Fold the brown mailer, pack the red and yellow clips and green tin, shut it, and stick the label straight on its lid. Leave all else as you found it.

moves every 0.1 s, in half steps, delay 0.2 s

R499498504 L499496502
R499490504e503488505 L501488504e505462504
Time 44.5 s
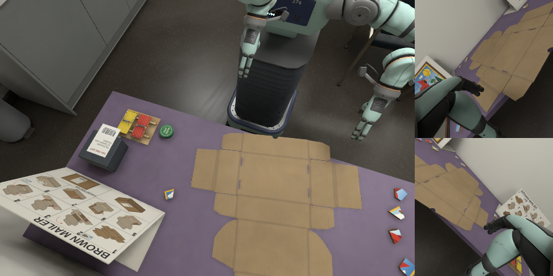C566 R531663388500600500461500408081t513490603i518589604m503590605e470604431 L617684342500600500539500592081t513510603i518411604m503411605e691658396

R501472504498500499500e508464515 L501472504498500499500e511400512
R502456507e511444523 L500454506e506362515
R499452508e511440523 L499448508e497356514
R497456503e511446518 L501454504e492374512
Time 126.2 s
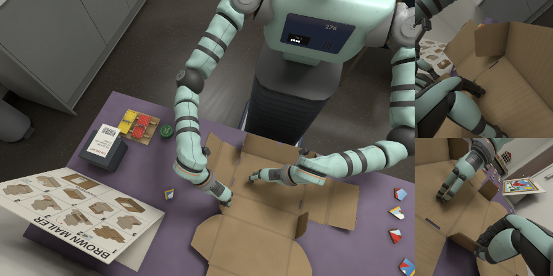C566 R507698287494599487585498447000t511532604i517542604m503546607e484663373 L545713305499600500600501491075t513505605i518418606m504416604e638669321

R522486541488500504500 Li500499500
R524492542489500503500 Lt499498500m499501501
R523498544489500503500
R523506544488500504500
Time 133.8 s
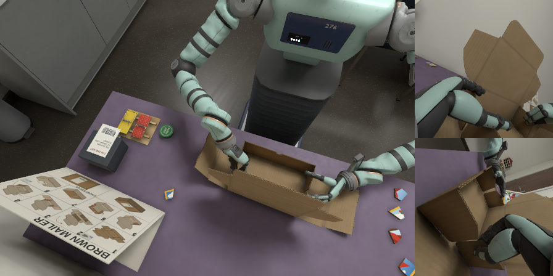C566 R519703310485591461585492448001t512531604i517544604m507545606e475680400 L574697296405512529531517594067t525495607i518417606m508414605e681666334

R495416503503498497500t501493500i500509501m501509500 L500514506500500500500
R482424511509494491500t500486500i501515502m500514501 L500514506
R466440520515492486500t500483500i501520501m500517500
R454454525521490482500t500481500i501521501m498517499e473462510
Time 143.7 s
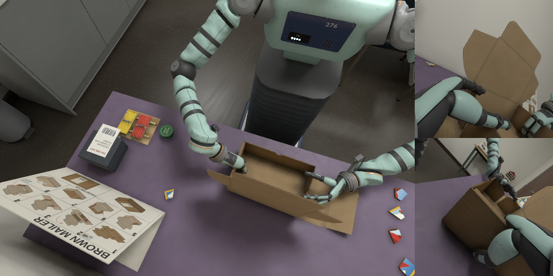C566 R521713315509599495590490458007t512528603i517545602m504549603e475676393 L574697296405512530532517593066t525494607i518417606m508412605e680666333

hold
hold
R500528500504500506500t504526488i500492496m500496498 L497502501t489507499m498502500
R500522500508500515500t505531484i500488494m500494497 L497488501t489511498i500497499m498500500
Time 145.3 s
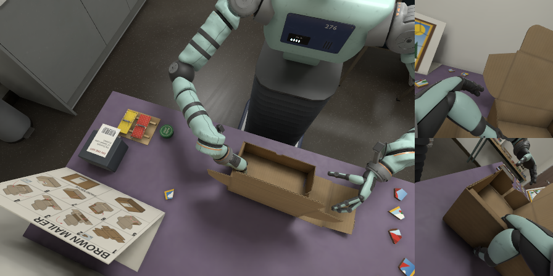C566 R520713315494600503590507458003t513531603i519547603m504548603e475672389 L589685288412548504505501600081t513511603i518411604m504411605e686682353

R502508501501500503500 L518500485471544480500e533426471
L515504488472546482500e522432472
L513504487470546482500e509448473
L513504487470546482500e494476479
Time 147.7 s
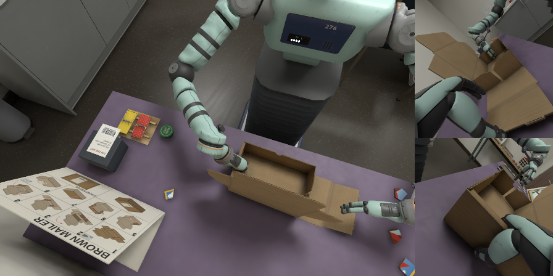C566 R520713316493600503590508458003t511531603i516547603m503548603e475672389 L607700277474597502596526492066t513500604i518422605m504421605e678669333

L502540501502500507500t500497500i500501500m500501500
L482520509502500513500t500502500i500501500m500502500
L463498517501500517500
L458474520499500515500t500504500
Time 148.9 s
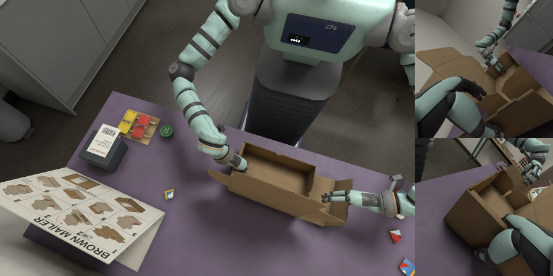C566 R520713316493600503590508458003t511531603i516546603m503548603e475672389 L589691285459591506590541488062t512499604i518425606m504425605e672672331

L443474525499504502500t502495501
L443482525t502495501
L441488525
L443494525t502496500
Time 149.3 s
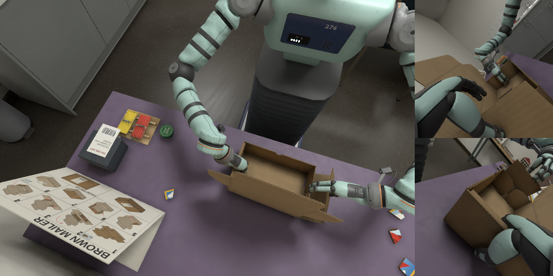C566 R520713316493600503590508458003t511531603i516546603m503548603e475672389 L577685290459591508589542484061t512498605i518425606m504425605e666671328

L455496521
L508484496501500498500
L564470473500502494500t502500500
L590466465499502496500t501501500
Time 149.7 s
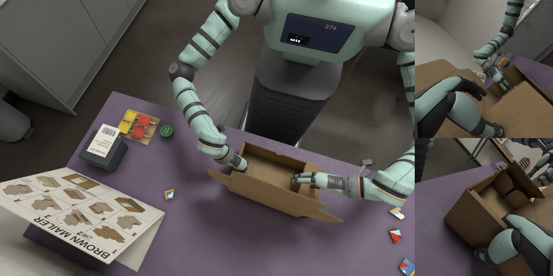C566 R520713316493600503590508458003t511531603i516546603m503548603e475672389 L567684294459591508589542484057t513494605i518425606m504425605e661672326

L594468464499506497500t500501500
L594474464500516500500t500501500
Rt503530483i500485493 L596482465501522503500t499502500
L594502466503520505500
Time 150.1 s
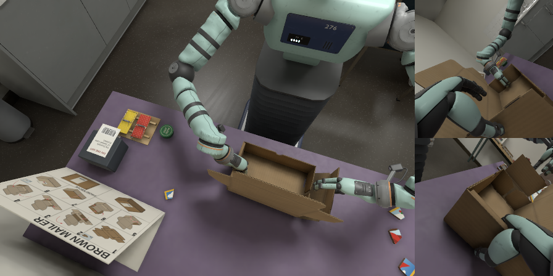C566 R520713316493600503590508458003t511531603i516547603m503548603e475672389 L586677287463592509590538480058t514495605i518425606m504425605e671663326

Ri499486494 L591522467504514508500t499502500
Ri496492497 L586540470503508509500
L577550473501504509500e492520506
Ri499485493 L546536484501500504500e487518502
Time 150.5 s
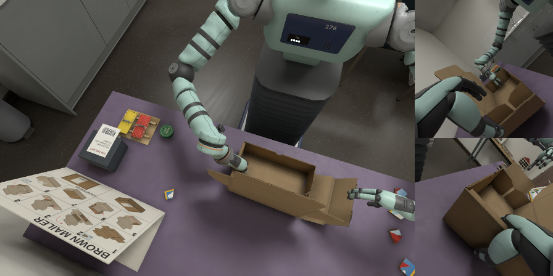C566 R520713315493600503590508458003t512531603i521546603m503548603e475672389 L604678280460590515585543470059t513496605i518425606m504425605e674661327

L514512496502500501500e492506499
R499508502t504529484i498487494
Rt503530483i495494498 L499498502
R499508504500498500500
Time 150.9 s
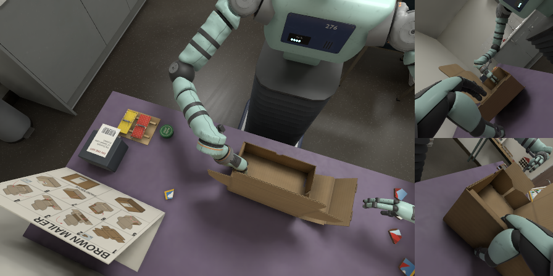C566 R520713315493600503590507458003t512531603i522546603m503548603e475671389 L615686276456588517582547469060t513497605i518425606m504425605e673664328

R499508502i498488495
Rt504529484i498486494
hold
L498498499
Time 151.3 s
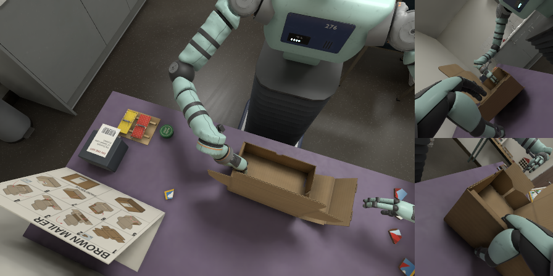C566 R520713315493600503591507458003t511532603i518547603m503549603e475671389 L615685276456588517583547469060t513497605i518425606m504425605e673664328

Ri500484492 L499498497
hold
hold
Ri499486494 L499498502
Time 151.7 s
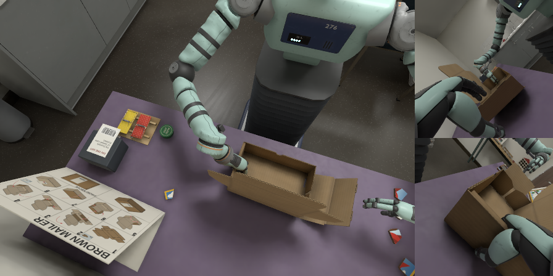C566 R520713315493600503591507458003t510532603i516547603m503548603e475671389 L615686276456588517583547469060t513497605i518425606m504425605e673664327

hold
L497512503501500503500
Ri501484492 L494538504503500509500e477538507
L490552505504500514500e469550511
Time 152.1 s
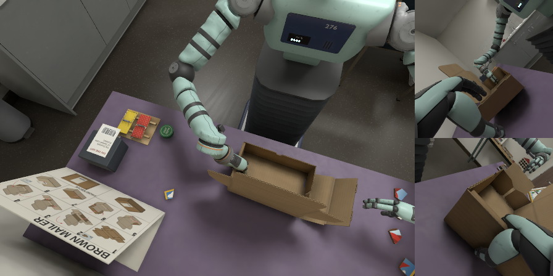C566 R520713316493600503591507458003t510532603i516547603m503548603e475671389 L615686276456588517582547469060t513497605i518425606m504425605e672665327

Ri501483491 L485548508504500514500e469544511
L479528512503500509500e473532510
L470504515e485520508
Ri499488495 L460486518
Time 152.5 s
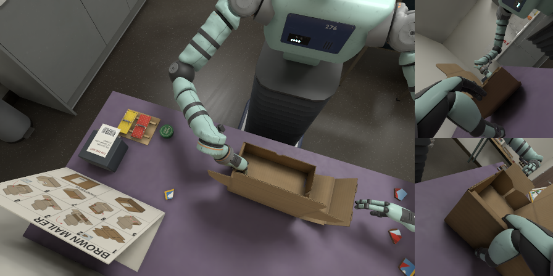C566 R521713315493600503591507458003t510532603i516547603m503548603e475672389 L613695277448583519578555470060t513497605i518425606m504425605e667673329

Ri498489496 L457474522
L453470520499500497500
L451472522m500499500
L451474522
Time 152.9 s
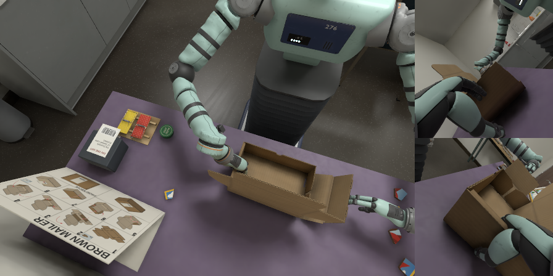C566 R520713315493600503590507458003t511532603i519547603m503548603e475672389 L603693281447583520577556471060t513497605i518425606m504425605e665677331

L451476522500500500500
L448482523499500497500
L446490524
L446496524i500499499
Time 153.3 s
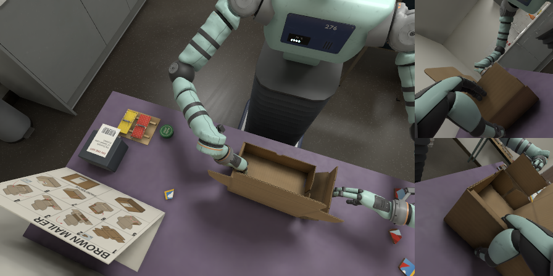C566 R520713315493600503591507458003t511532603i519547603m503548603e475671389 L592688286449584519578555470060t513497605i518425606m504424605e663678331

L446502522500500500500i500498499
L448508523499500497500
L450514523
L458524520499500497500
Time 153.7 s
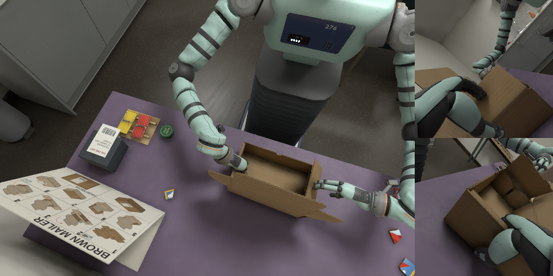C566 R520713315493600503591507458003t511532603i519547603m503548603e475672389 L582688290450584519579554470060t513497605i518426605m504424605e659680332

L466538514497500495500
Rt506529484i498488495m501492496 L478536510497500495500i500501501
L492518504
hold
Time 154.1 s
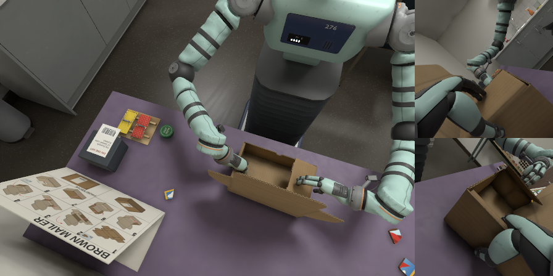C566 R520713315493600503591507458003t511532603i519547603m503548603e475672389 L572695294452586518581551469060t513497605i518424605m504424605e653684333

hold
Lt500497500m500501500
L499502502497500495500t500493500i500504500m500503500
L499506502496498488500
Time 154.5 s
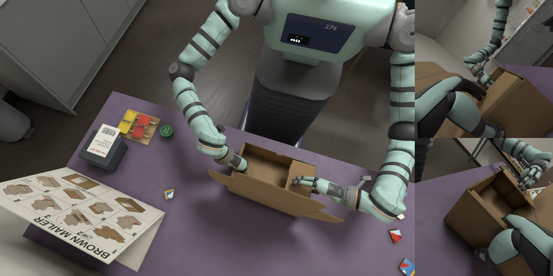C566 R520713315493600503591507458003t511532603i519547603m504548603e475672389 L571696295453586518581550469061t513498605i518424606m504424605e653685333

Ri498487494m500491495 L500508500494498485500t500494500i500505500m500504500
L500510500494500485500t500494500i500505500m500505500
L500512500494500485500i500506500m500505500
Ri499486493m501492496 L500512500494500485500t500495500i500506500m500505500
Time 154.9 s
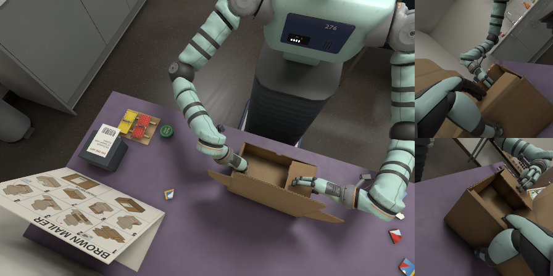C566 R520713315493600503591507458003t511532603i518547603m503548603e475672389 L572698294459590515584544469056t513494605i518426606m504425605e653684333

L500510500495500484500t500495500i500506500m500504500
L500510500495498484500t500494500m500504500
L502512501494498485500t501494500i500505500m500504500
L503510499496500488500t501494500i500505500m500504500
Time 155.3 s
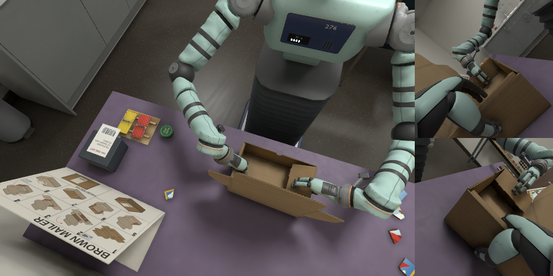C566 R520713315493600503591507458003t511532603i517547603m503548603e475672389 L572701294470595511589532467048t513490605i518430606m504430605e653682331

L503508499496500488500t501495499i500505499m500504499
L503510499496500486500t500495499i500505499m500505499
L503510499496500488500t500495499i500505499
L504510499496500488500m500504500
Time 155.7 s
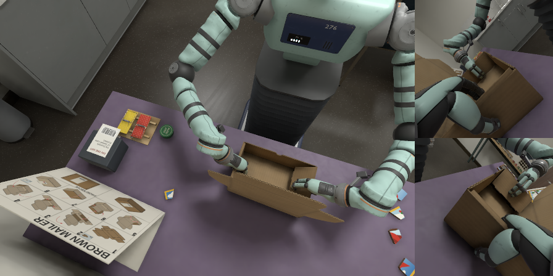C566 R520713315493600503591507458003t511532603i517547603m503548603e475672389 L573703294480598507592521467038t513485604i518435605m504434605e653680330

L504506501497500491500t500496500i500504500
L502502501t500496500
L500500500t500496500i500504500m500502500
Lt500495499i500504499m500503500
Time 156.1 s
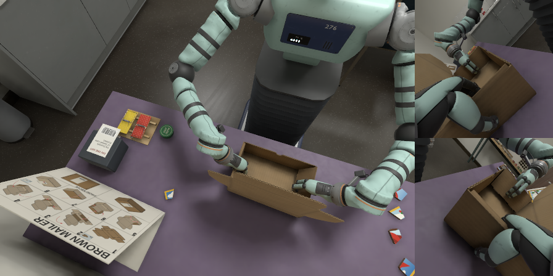C566 R520713315493600503591507458003t511532603i517547603m503548603e475672389 L574706293488599504593512466030t513481604i518439605m504438604e653679329

Lt500494499i500506499m500504500
L502502501499500497500t500492498i500506499m500505499
L503504499496500492500t500491498i499507499
L504506499495500490500t500490498i499507499m500505499
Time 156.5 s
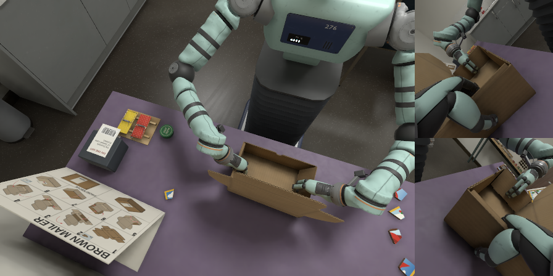C566 R520713315493600503591507458003t511532603i517547603m503548603e475672389 L574706293489599504593512466026t513478604i518441605m504440605e653678328

L504508499497500489500t500490498i499508499
L505510497497500489500t501490498i500509498m500506499
L504510499497500491500t501490497i500510498m500506499
L504510501497500491500t501490497i500510498m500506499
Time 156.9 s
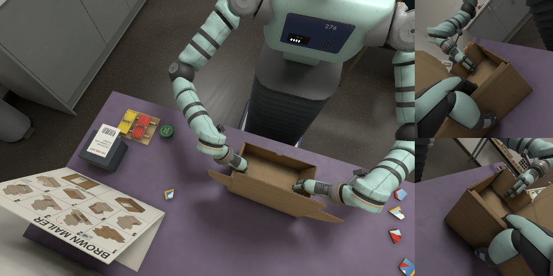C566 R520713315493600503591507458003t511532603i517547603m503548603e475672389 L575707293496600501594504466019t513474603i517443605m503442604e652677327

L502512501497500491500t501489497i500510498m500506499
L502510501498500493500t501488496i500510497m500506499
L502508501t501487496i500509497
Lt502485495i499510497m500505499
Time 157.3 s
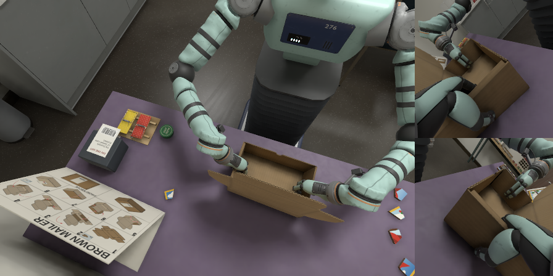C566 R520713315493600503591507458003t511532603i517547603m503548603e475672389 L575708293502600499594498466013t513472602i518447604m503446604e652676326

L502506501t502485495i499510497
Lt502484494i499510497m500505499
Lt502482493i500512496m501506498
L502508501500500500500
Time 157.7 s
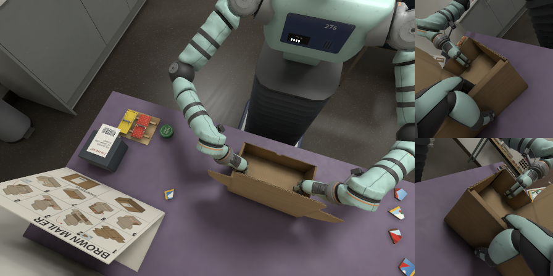C566 R520713315493600503591507458003t511532603i517547603m503548603e475672389 L576708293503600499594497466009t513470602i517449604m503448604e652676326

L502516501502500507500t502481493i500513496m501507498
L502524501504500512500t502484494i499510496m500505498
L501528503504500512500t502487496i499507498m500503500
L499528502504500512500t502490496i500504498m500501500
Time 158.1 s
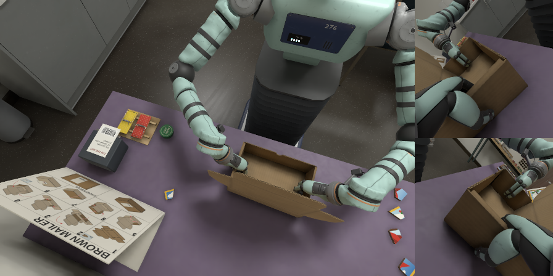C566 R520713315493600503591507458003t511532603i517547603m503548603e475672389 L576709293501600499594499466006t513469602i518451603m504450603e652677327

L497526501506500513500t502491497i500503499
L497524501505500510500
Lt501490497
hold
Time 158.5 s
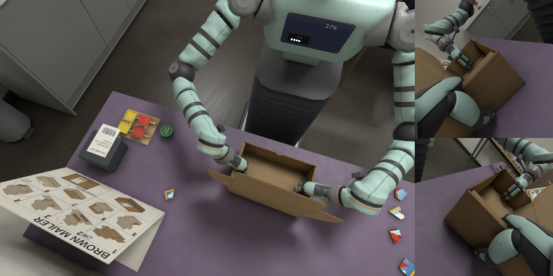C566 R520713315493600503591507458003t511532603i517547603m503548603e475672389 L576712293491600502594509466006t513471603i517453603m504451603e653680330

Li500501500m500499501
hold
Rt507529484i500485493 Lt501490497
Lt501488496i500502499m500500499
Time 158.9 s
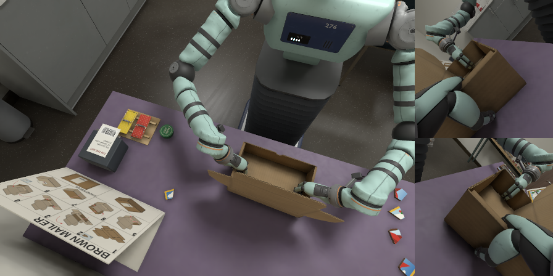C566 R520713315493600503591507458003t511532603i517547603m503548603e475672389 L575712293490599502594510466007t513472603i517453603m504451603e652680330

Ri498487495m500491496 L502524501t502484495i500505499m500502499
Ri495495499 L501526503t502484494i500505498
L502530501
Ri497488495m501492496 L500532500
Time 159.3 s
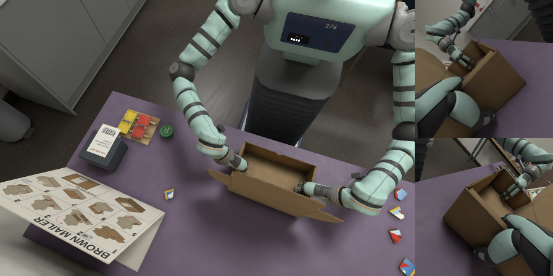C566 R520713315493600503590507458003t513531603i523546603m503548603e475672388 L575712293490599502594510466006t513472603i517454603m504451603e652681330

Rt507528485i498486494
hold
hold
hold
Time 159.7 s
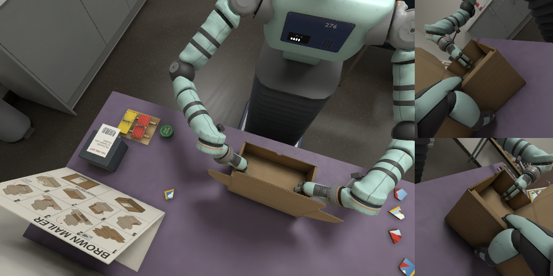C566 R520713316493600502591507458003t512532603i519548604m503549603e475672389 L575713293491600502594510466005t513472603i517455603m504453603e652681330

R500506500498500493500t504524488i497491496m500493496 L502522501504500501500t501487496i500503499
R500504500494498485500t501510497i499496499m500497499 L502516501503500499500t500495499i500501500
R501502498492498485500t500499500i500501500m500501500 L502508501501500498500t500501500i500499500m500499500
R501500498494498485500i501501500 L502502501501500498500t500502500
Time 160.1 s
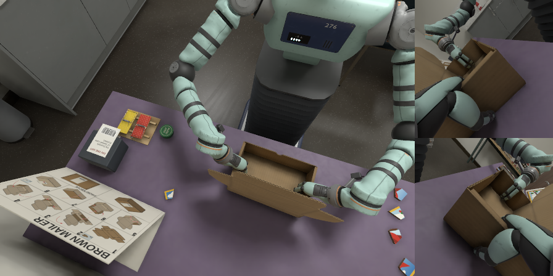C566 R520713315496600502591505458004t513532603i520547603m503549603e475672389 L575713293492600502594509466005t513472603i518454603m504453603e652680330

R503498499t500500499i501502500m500503500 L499498502499500496500t500502500i500499500m500498500e494500500
R502494501501500503500t500500499i501503500m500503500 L499496502498500493500t500503500i500498500m500497500e490498499
R502492501502500507500t500497499i501506500m500506500 L499494502498500493500t500505500i500494500m500493500
R502488501502500507500t500488500i499513501m500512501 L501488503496500492500t500512501i500485501m500487501
